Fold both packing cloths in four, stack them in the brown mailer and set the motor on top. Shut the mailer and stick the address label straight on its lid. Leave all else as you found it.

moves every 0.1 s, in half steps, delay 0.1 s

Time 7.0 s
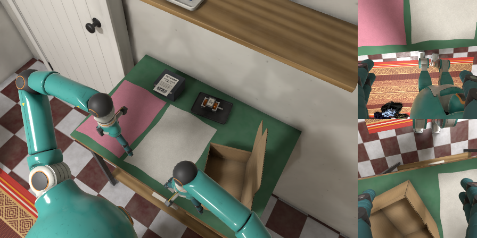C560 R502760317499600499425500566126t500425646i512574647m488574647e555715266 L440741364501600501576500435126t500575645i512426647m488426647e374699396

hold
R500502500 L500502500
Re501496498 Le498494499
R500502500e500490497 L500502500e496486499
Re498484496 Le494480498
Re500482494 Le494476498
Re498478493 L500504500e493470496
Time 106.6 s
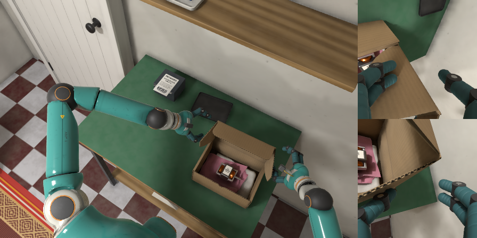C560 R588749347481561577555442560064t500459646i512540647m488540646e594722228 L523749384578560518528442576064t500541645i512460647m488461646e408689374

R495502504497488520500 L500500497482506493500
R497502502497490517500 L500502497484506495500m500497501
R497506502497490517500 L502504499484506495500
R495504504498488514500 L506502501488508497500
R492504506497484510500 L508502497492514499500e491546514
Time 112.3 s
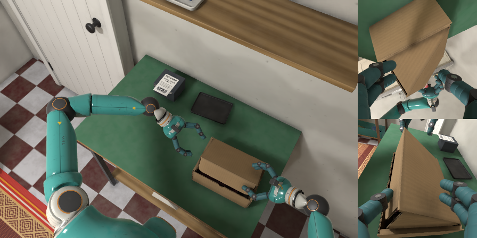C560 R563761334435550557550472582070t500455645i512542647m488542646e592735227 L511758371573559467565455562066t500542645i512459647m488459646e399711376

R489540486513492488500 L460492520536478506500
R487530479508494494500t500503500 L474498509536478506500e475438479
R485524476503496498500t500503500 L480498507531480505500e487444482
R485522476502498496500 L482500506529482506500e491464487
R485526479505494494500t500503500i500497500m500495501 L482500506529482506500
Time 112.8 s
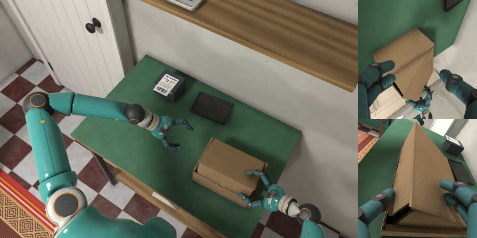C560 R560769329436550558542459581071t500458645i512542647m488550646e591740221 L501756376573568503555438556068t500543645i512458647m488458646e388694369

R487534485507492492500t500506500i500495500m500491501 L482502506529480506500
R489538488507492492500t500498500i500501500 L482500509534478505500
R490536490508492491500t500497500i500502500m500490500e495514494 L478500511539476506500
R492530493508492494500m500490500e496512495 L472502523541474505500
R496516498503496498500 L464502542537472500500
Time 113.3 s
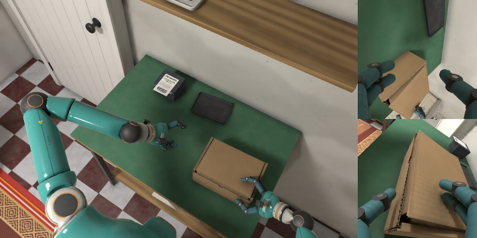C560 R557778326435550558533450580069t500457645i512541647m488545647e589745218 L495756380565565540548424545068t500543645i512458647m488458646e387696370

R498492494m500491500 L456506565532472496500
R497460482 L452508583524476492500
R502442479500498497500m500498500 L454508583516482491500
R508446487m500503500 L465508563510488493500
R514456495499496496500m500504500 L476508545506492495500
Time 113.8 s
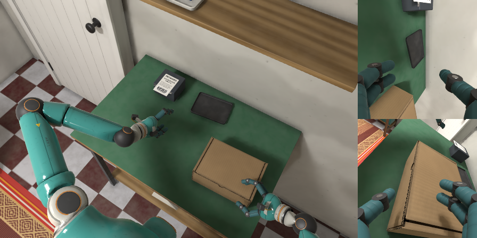C560 R557769323435551557531449580066t500457645i512542647m488538647e590739215 L483757399558551564535414537068t500543645i512458647m488458646e380701368

R515460497499496496500m500504500 L481506541505492496500e481516494
R515460497499496496500 L481504541504492495500e477536492
R514468499498492491500 L480506540505492494500e471552491
R514478505498486484500 L478504541506492495500e473560490
R510494507497482482500 L480510540505494496500e474568489
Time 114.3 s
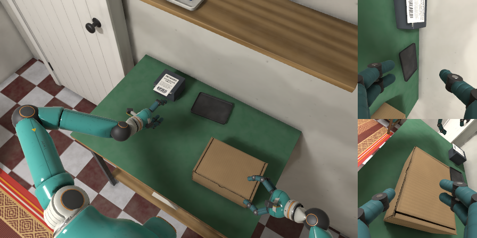C560 R561760322436555553523448582068t500457645i512542647m488542647e592734216 L478758409556546569529411535068t500543645i512458647m488458646e376707366

R512492509496482481500 L481504541506492495500e475572486
R509490508496482478500 L480504544508492494500e480584483
R513488511496476471500 L485512561508492494500e489622478
R516486515494468462500 L488522578507490492500e510660470
R519484519494462455500 L496532575505490494500e530646473
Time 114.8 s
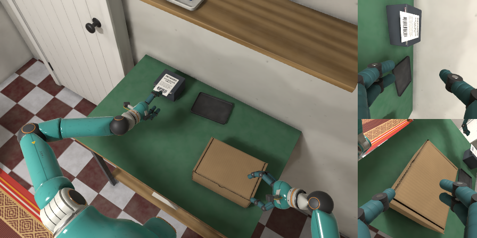C560 R565758325442574536489450586068t500457645i512542647m488542647e593728231 L473762426552539576522408533068t500543645i512458647m488458646e371740360

R519482519494460452500 L510530554e541598485
R519486516493460453500 L517520527e531554495
R519484516493460453500
R516484515493460453500
R515484517493460453500
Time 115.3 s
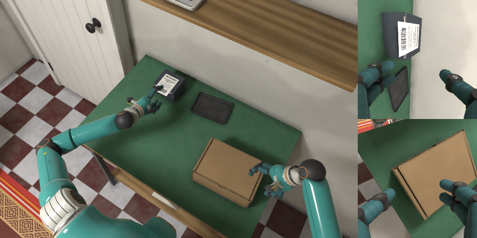C560 R571754329471595513439471574068t500457645i512542647m488542647e591717249 L475766433551538577521407532068t500543645i512458647m488458646e377753358

R516486515493462453500
R516486515494464455500
R515488514496468464500
R510490510497476472500
R506494505498488484500
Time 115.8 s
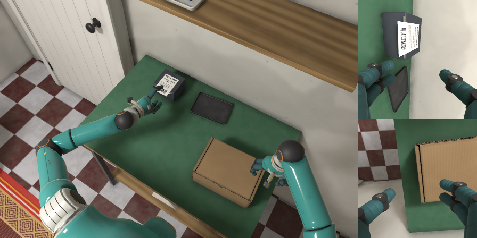C560 R575751332504600504414501551068t500457645i512542647m488542647e588710259 L475766433551538577520407532068t500543645i512458647m488458646e377753358

R502498503500496493500
hold
hold
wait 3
R499502498
hold
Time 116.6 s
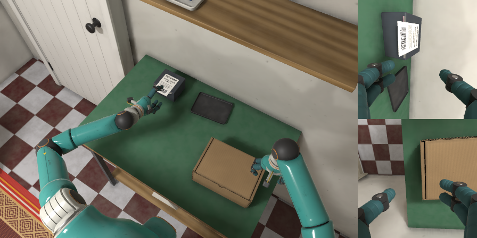C560 R576750333507600504413504550068t500457645i512542647m488542647e587710259 L475766433551538577520407532068t500543645i512458647m488458646e377753358

hold
hold
L495522516t500495500i500505500m500505500e511538485
L488544531500498500500e522568469
L483560537t500495500i500505500m500505500e527572465
L482556540503498500500t500495500i500505500m500505500e524554472
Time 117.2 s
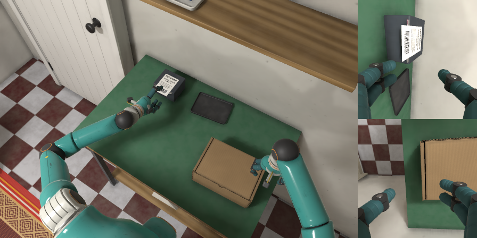C560 R576751333507600504413504550068t500457645i512542647m488542647e588710259 L474771436551538577520408532062t500540645i512461647m488461646e379760355

L490550540t500495500i500505500m500505500e524532489
L502532540502498499500t500495500i500505500m500505500e526512505
L516518538t500495500i500505500m500505500
L519508533t500495500i500505500m500505500
L511504519t500495500i500505500m500505500
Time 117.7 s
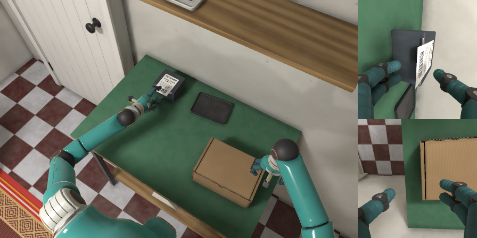C560 R576750333507600504413504550068t500457645i512542647m488542647e587710259 L473782448550537578520407531047t500532646i512468647m488468646e388767355

Lt500495500i500505500m500505500
L500500500t500495500i500505500m500504500
Lt500495500i500505500m500504500
Lt500495500i500505500m500504500
Lt500495500i500505500m500504500
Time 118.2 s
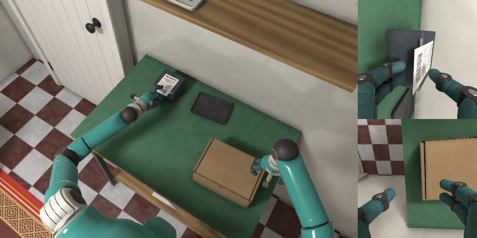C560 R576750333507600504413504550068t500457645i512542647m488542647e587710259 L474782450550537578520407532033t500525646i512475647m488474646e389767355

Lt500495500i500505500m500504500
Lt500495500i500505500m500504500
Lt500495500i500505500m500504500
Lt500495500i500505500m500504500
Lt500495500i500505500m500504500
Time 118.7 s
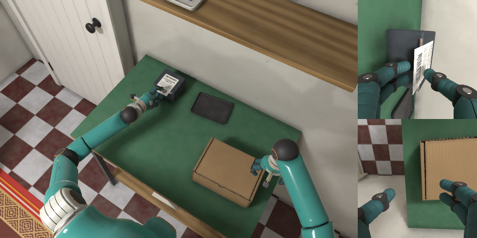C560 R576750333507600504413504550068t500457645i512542647m488542647e587710259 L474782450550537578520407532019t500518646i512482647m488480646e389767355

Lt500495500i500505500m500504500
Lt500495500i500505500m500504500
Lt500495500i500505500m500504500
Lt500495500i500505500m500504500
Lt500495500i500505500m500504500
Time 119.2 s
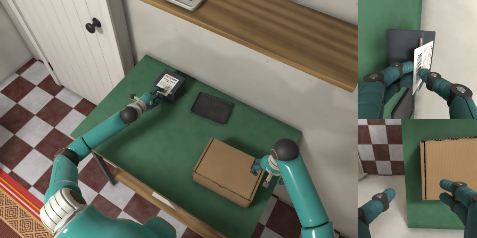C560 R576751333507600504413504550068t500457645i512542647m488542647e587710259 L474782450550537578520407532005t500510646i512489647m488486646e389767355

Li500505500m500504500
Lt500500499i500501499m500504500
Lt500501499m500504500
Lm500505500
Lm500502500
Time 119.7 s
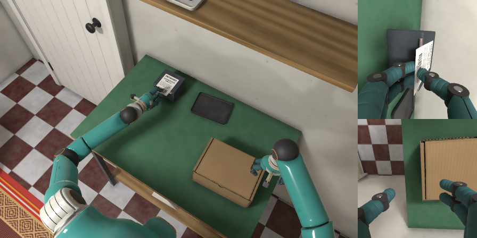C560 R576751333507600504413504550068t500457645i512542647m488542647e587710259 L474782450550537578520407532000t500508645i512492647m488492647e389767355

Lt500496498i500503499m500501499
Rt500504500i500496500m500496500 L498498497t500492497i500505498m500503498
Rt500512500i500488500m500488500 L490490483t500491496i500507497m500505497
Rt500512500i500488500m500488500 L479478468498500501500
R499498498t500512500i500488500m500488500 L473458460495504504500t500493497m500506497
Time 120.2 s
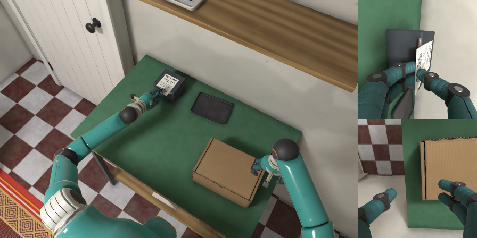C560 R576751333507600504413504550059t500461645i512538647m488538647e588710259 L474781449550537579520407531000t500506645i512493646m488492647e388767355

Rt500511500i500489500m500488500 L476438463492510506500i500506498
Rt500507499i500495499m500494499 L478420467487516509500e440404527
Rt500502500i500497500m500497500 L482412461484518512500
Rt500505499i500496499m500495499 L501414447484516512500
Rt500514496i500489497m500489497 L525432432484512512500
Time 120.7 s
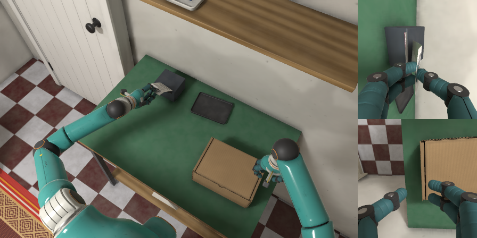C560 R576750333507600504413504550031t500476645i512524646m488524646e587710259 L467762437554548569530412538000t500506644i512493646m488492646e372745359

Rt500502500i500499500m500498500 L550458426487504509500
Rt500507498i500494499m500494499 L568480423490498507500
Rt500493503i500504502m500504502 L575490423494496505500
Rt500495502 L576492421494496505500e573516531
L576494421492494503500e584514530
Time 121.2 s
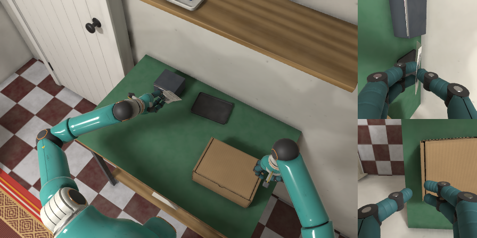C560 R576750333507600504413504550017t500483644i512518645m488517646e587710259 L481754418552558563537418545000t500506645i512493646m488492646e382744365

L576494422494494505500
Rt500499500m500501500 L575494423494496505500
L576494422494496505500
L575494420494494505500e610492518
L575494420494494505500e604462520
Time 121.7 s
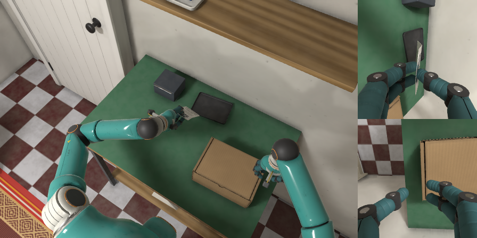C560 R576750333507600504413504550026t500478646i512522647m488521647e587710259 L501753397547563562537423551000t500506645i512493646m488492646e407748371

L575496423494494505500e600442518
L575496423492494506500e603432511
L573498424492496506500e601432503
L575494423494496505500e604428493
L574496421494494505500e603426481
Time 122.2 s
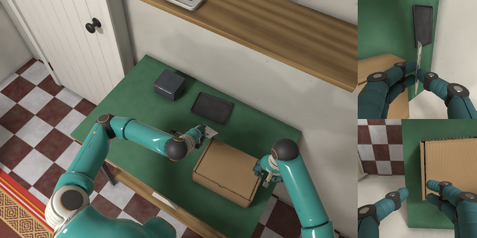C560 R576750333507600504413504550027t500478646i512522647m488521647e587710259 L521751375540569560537427558000t500506645i512493646m488492646e435734374

L574496421492494506500e600424471
L573494424492496506500e598424460
R498504504 L571502425494496505500e590430454
R487510519 L557522436494496502500e571456455
R476520538 L536544448494496502500e548498464
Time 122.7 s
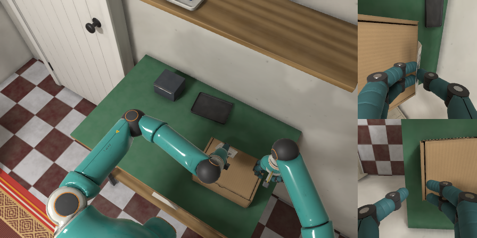C560 R575751333507600504413504550027t500478646i512522647m488521647e587710261 L543751353533574558537433564000t500506645i512493646m488492646e466712363

R464530556 L511554465
R460534567 L495552476
R459534565 L486548478t500494498m500507497
R461530558 L486546478
R470524547e468502541 L489542478
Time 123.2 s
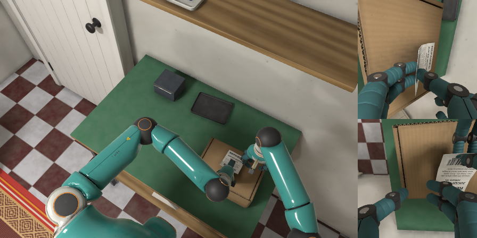C560 R566759349507600504413504550027t500478646i512522647m488521647e578714276 L544765344532576557537435566000t500506645i512493646m488492646e470719360

R479518533 L490540483e505510496
R489508518 L494524489e503498498
R496504505 L497508492
L498500494
hold
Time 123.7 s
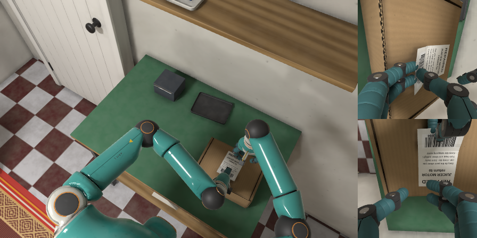C560 R562762355507600504413504550027t500478646i512522647m488521647e574714280 L543771342532575558536434566000t500507645i512493647m488492646e470720359

hold
hold
R481508514496498505500
R463518530493498508500
R458528534493500508500
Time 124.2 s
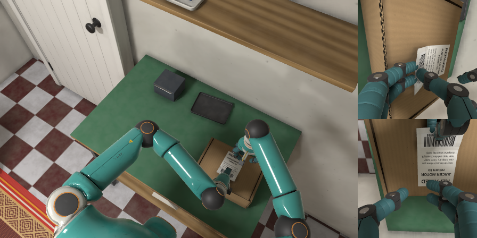C560 R559764357504600502413503549027t500478646i512522647m488521647e571715284 L543772342532575557536434566000t500507645i512493647m488492646e470721359

R468534524496500505500
R484538512497500502500
R495536504
R498522501
hold
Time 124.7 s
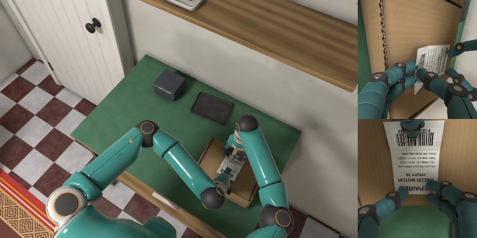C560 R554773361502600498413502549027t500478646i512522647m488521647e566719289 L543772342532575557536434566000t500507645i512493647m488492646e470721359

R499500498
hold
hold
R500502500
R500506500
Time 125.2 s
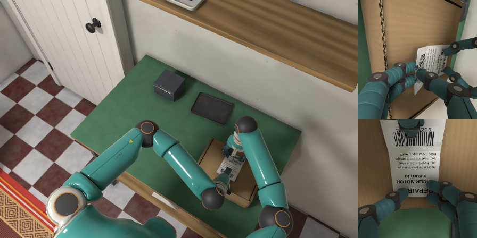C560 R553773361502600499413502549027t500478646i512522647m488521647e566719289 L543772342532575557536434566000t500507645i512493647m488492646e470721359

R500508500
R500506500
R502506499 Li500507496
R502508499
hold
R502506499
Rm500501501
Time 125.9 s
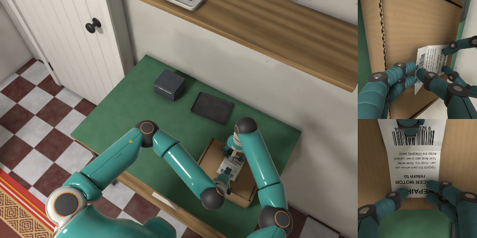C560 R553774361501600499413502549026t500478646i512521646m488521646e566720288 L543772342532575557536434566000t500507645i512493647m488493646e470721359

Rm500502501
hold
hold
L500500500
hold
Rm500502501
hold
L500500500
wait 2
Rm500502502
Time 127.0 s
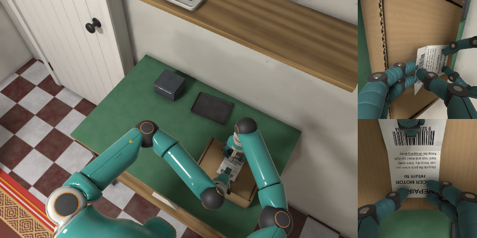C560 R553774361501600499413502549027t500478646i512522647m488521646e566720288 L543772342532575557537434566000t500507645i512493646m488493646e470721359

Lt500495498i500505498m500505498
Rm500503502 L499498498t500499499i500501499m500501499
Rm500503501 L498496497t500501500i500499500m500499500
R500508500 Lt500502500i500498500m500498500
Lt500503500i500496500m500497500
R502506499 Lt500505500i500495500m500496500
R502506499 Lt500510500i500488499m500489500
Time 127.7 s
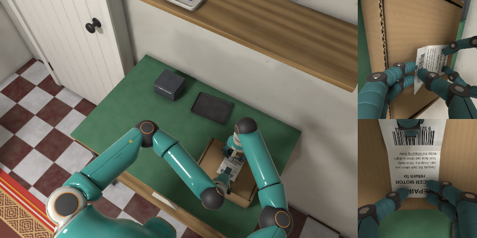C560 R553774361501600499413502549027t500478646i512522647m488521646e566720288 L543772342532575557537434566002t500510645i512491647m488490647e470721359

L499498496i500487499m500488500
Li500487499m500488500
Li500489500m500489501
Rm500503502 Li500490500m500490501
Li500491501m500490501
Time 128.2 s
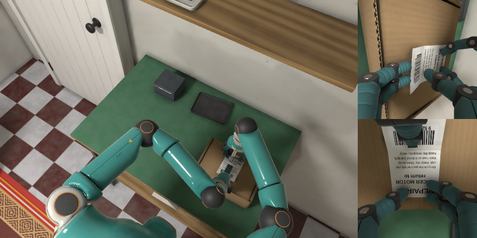C560 R553774361501600499413502549027t500478646i512522647m488521646e566720288 L543771342532575557536434566019t500519645i512483645m488483645e470720359

Rm500504502 L496502491i500491501m500491502
L499500496m500492502
Li500494502
L499500498
Rm500504501 L499498498i500496502m500494502
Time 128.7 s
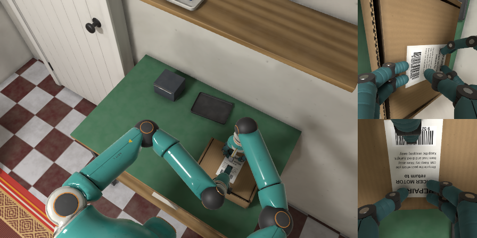C560 R553774361502600499413502549027t500478646i512522647m488521647e566720288 L543771341532575557537434566023t500519645i512479646m488479646e470720359

Li500497502m500495502
L498500497m500497502
L490498490i500500501e500490500
L483496483m500498501e500482500
L479496481i500501500m500499500e500480500
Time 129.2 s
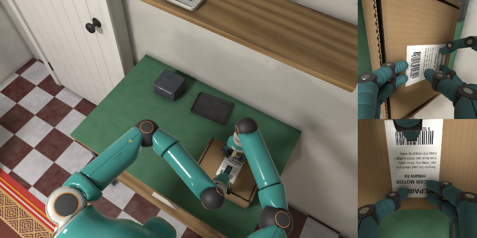C560 R554774361502600499413502549027t500478646i512522647m488522646e566720288 L542770341532575557537434566024t500519645i512478647m488478648e470719359

R500508500 L478498484m500501500e501480502
L478496487i500502500m500504499e501480502
L476492491i500503499m500505499e497474502
L464484499e486464511
L453478507
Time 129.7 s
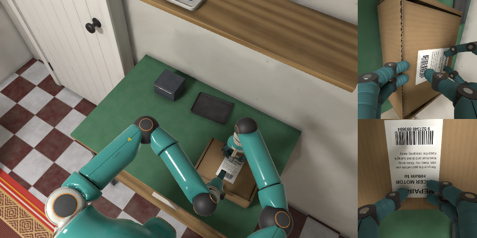C560 R554774361502600499413502549027t500478646i512522647m488522646e566720288 L535768336533575557537434566021t500519645i512481647m488480647e469711361

L446478515e463468524
L450476517e466454518
L470486510e479462508
Rm500504502
R500508500
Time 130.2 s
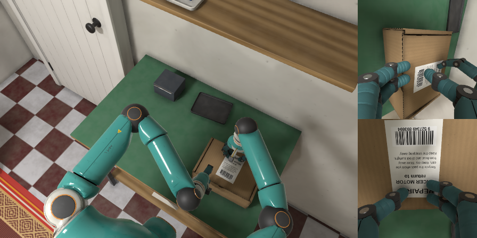C560 R554774361502600499413502549027t500478646i512522647m488522646e566720288 L524763339533575557537434566020t500519645i512481647m488481647e462703364

hold
hold
Rm500504502 L496498505
R498500497 L473494520498506501500
R495492489 L443490537495514504500
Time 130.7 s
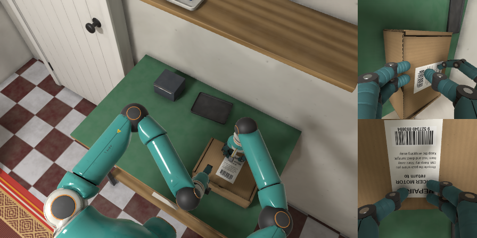C560 R553774361502600500413502549027t500478646i512522647m488521646e566720288 L523763339533575557537434566020t500519645i512481647m488481647e462703365

R480490465 L421488551494520505500
R466496443m500499500 L413484557495522504500e357476545
R474508452m500497499 L410484556495520504500e343474533
R488518477 L415486553494520505500e342476515
R496516495m500498499 L435490543495516504500e372486502
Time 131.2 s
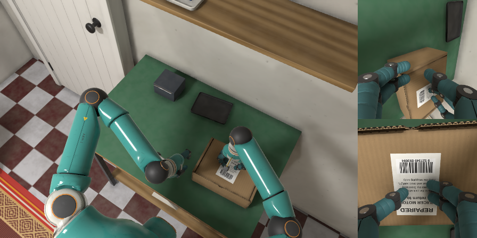C560 R548774352502600499413502549027t500478646i512522647m488522647e572722282 L499758354540579546552439560020t500519645i512481647m488481647e421697376

R500510500 L457494529497510502500e411530504
R502510499 L473498520497506502500e438566506
L487500512e468548504
R503504498 Le491516502
R502494496
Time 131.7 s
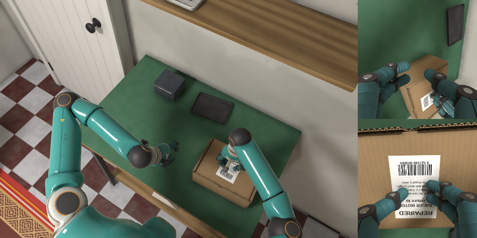C560 R548775352501600500413501549027t500478646i512522647m488521646e572723282 L492757359541581542556441558020t500519645i512481647m488481647e407705377

R495486486
R481488467 L500498500
R476500458
R485516469
R492522486
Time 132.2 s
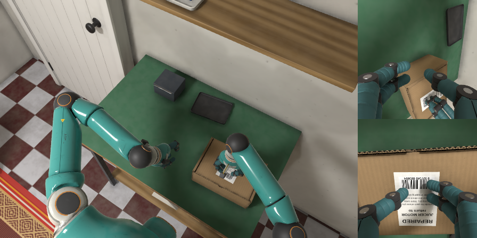C560 R544773345502600499413502549027t500478646i512522647m488522647e575723279 L492757359541581542556441558020t500519645i512481647m488481647e407705377

R498518497
hold
R502510499
R503500498
R508476494m500502501
R521452487
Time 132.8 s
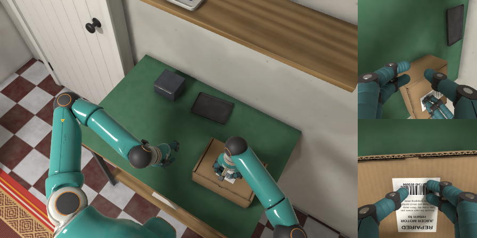C560 R544775344501600499413502549027t500478646i512522647m488521647e576723277 L492758359541581542556441558020t500519645i512481647m488481647e407705377

R542442476
R564450465m500499500e532466456
R574456458e537452446
R576458459e535452442
R572464459e530468446
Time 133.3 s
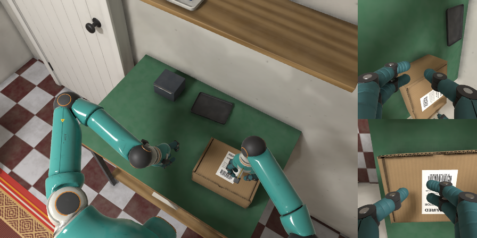C560 R558761336502600499413502549027t500478646i512522647m488521647e584713266 L492757359541581542556441558020t500519645i512481647m488481647e407705377

R563468464
R551474472
R533482481
R516492491
Rm500501500
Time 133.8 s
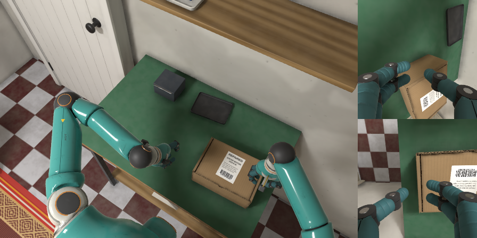C560 R571754328501600499413502549027t500478646i512522647m488521647e588710258 L492757359541581542556441558020t500519645i512481647m488481647e407705377

hold
hold
hold
hold
R500500500
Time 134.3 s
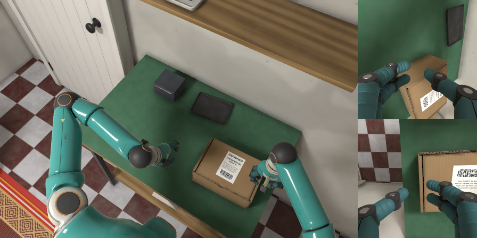C560 R572754328501600499413502549027t500478646i512522647m488522647e588709258 L492757359541581542556441558020t500519645i512481647m488481647e407705377

hold
hold
hold
hold
hold
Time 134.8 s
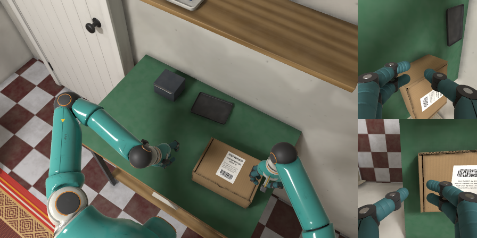C560 R572754328501600499413502549027t500478646i512522647m488522647e588709258 L492757359541581542556441558020t500519645i512481647m488481647e407705377

done
